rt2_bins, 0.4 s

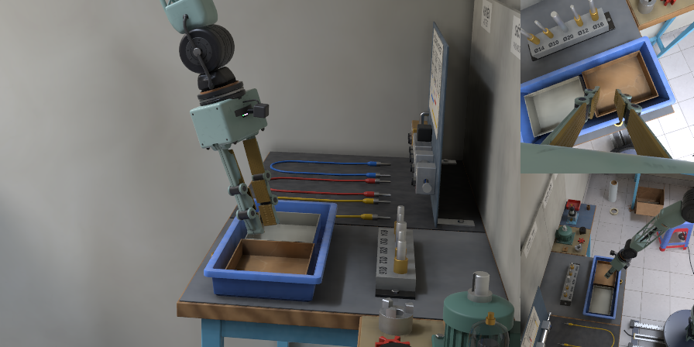R 786 -98 105, 31 -4 -95, -48 -87 -12, 38. Camera 974 -1686 609, -11 96 -25, 99 12 1

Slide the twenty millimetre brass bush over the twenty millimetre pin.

0 79 129 123 107 117 181 203
